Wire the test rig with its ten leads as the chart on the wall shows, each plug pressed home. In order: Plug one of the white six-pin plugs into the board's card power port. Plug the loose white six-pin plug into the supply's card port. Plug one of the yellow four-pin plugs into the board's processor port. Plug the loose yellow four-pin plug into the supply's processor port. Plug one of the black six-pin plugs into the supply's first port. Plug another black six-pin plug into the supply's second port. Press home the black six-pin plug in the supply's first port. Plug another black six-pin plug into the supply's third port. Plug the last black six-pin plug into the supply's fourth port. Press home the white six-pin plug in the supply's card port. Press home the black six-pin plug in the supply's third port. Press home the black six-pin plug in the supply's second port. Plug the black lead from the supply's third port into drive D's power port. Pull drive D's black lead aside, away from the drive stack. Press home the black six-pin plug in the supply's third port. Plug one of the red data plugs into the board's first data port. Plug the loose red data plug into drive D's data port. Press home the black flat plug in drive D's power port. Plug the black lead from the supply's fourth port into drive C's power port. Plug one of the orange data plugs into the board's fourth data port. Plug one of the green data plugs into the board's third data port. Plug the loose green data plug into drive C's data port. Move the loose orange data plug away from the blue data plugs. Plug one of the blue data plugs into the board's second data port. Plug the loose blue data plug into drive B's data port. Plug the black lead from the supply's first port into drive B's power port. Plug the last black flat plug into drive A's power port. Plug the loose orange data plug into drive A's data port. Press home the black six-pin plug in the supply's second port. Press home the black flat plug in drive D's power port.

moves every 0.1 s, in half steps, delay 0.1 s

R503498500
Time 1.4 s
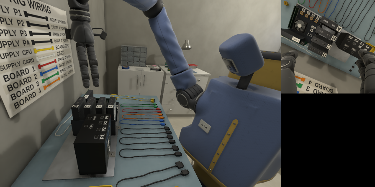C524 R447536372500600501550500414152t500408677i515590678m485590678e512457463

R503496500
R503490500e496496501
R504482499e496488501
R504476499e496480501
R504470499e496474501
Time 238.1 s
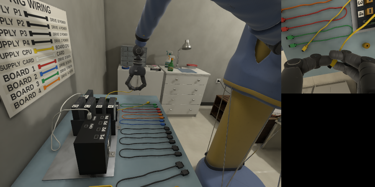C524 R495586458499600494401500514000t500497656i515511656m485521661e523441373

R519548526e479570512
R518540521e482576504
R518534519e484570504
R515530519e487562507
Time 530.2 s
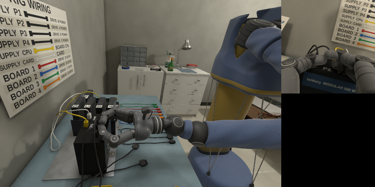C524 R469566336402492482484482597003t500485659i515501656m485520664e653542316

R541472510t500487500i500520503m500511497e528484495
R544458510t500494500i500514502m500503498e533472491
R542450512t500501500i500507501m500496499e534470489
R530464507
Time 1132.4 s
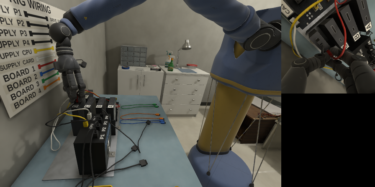C524 R430563375520594473578468446000t500495674i515513679m485502676e521442411

R501504501501494501500
R503504500
R506504500500502500500
R504504501
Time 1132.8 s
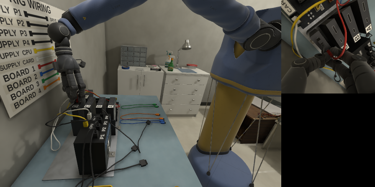C524 R430563375521594475580468448000t500495674i515513679m485502676e521443411

R503506503
hold
R503504503
hold
hold
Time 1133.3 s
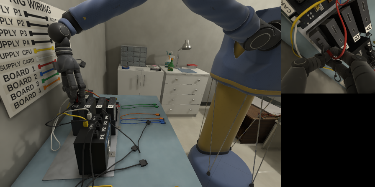C524 R430563375521594475579468448000t500495674i515513679m485502676e521443412

R501502501499500496500
R501500501500500492500
hold
hold
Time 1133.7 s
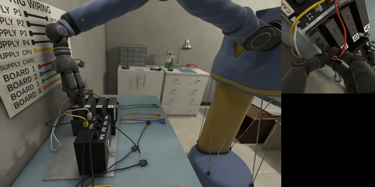C524 R430563375525593475578465448000t500495674i515513679m485502676e519446415

hold
hold
hold
R504500504
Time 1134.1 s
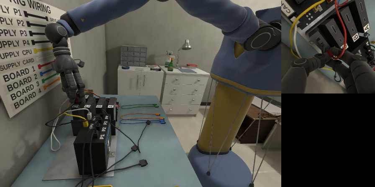C524 R430563375525593475578465448000t500495674i515513679m485502676e519447416

R503500503
R503500500
hold
R504500501
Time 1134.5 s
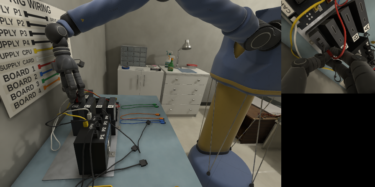C524 R430563375525593475578465448000t500495674i515513679m485502676e519447416

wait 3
R504502501
hold
R503504503
hold
